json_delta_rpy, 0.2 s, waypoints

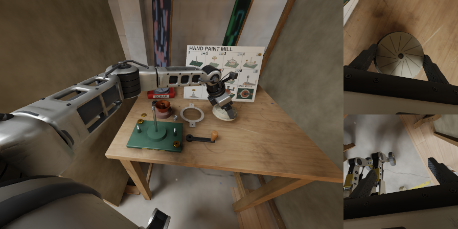R 270 -380 155, 0 0 -100, 0 -100 0, 110. L 605 -19 66, 32 -47 -82, -82 -57 0, 95. Base. Head 25 42. Camera 116 35 411, 67 31 -67, 42 -91 0

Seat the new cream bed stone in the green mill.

{"right": {"position": {"x": -0.3, "y": 0.2, "z": 0.2}}, "left": {"position": {"x": -33.7, "y": 35.7, "z": 39.2}, "rotation": {"roll": -0.2, "pitch": -0.1, "yaw": -10.3}, "grip": 0.75}, "head": {"pan": -0.1, "tilt": 0.0}}
